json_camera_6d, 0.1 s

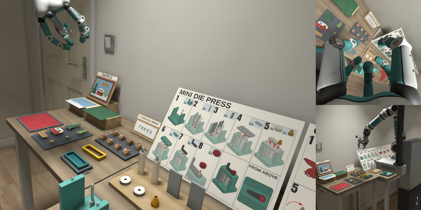R -263 -202 623, 40 76 52, 63 19 -76, 48, tips 0 -49 146, 47 -15 147, 15 21 147, 12 -17 93, -26 -9 147. Base. Camera 425, 11 -95 -30
{"arm": {"position": [-0.263, -0.202, 0.623], "rotation": [0.671, -0.625, 0.398, 0.626, 0.190, -0.756], "gripper": 0.048, "thumb": [0.000, -0.049, 0.146], "index": [0.047, -0.015, 0.147], "middle": [0.015, 0.021, 0.147], "ring": [0.012, -0.017, 0.093], "little": [-0.026, -0.009, 0.147]}, "base": [0.000, 0.000, 0.000]}

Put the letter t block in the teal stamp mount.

{"arm": {"position": [-0.253, -0.185, 0.641], "rotation": [0.446, -0.598, 0.665, 0.813, -0.041, -0.581], "gripper": 0.048, "thumb": [0.000, -0.049, 0.146], "index": [0.047, -0.015, 0.147], "middle": [0.016, 0.022, 0.147], "ring": [0.012, -0.017, 0.093], "little": [-0.026, -0.008, 0.147]}, "base": [0.000, 0.000, 0.000]}
